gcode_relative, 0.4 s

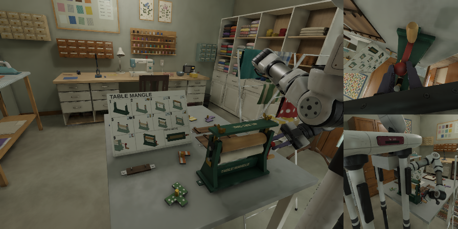R 411 -119 114, 32 81 -50, -86 3 -51, 25. Base. Camera 31 567 500, 83 -39 -39, -40 -91 6

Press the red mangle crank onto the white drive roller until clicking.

G91 G1 X0.9 Y11.5 Z-0.4 A0.0 B0.0 C0.0 S0.5
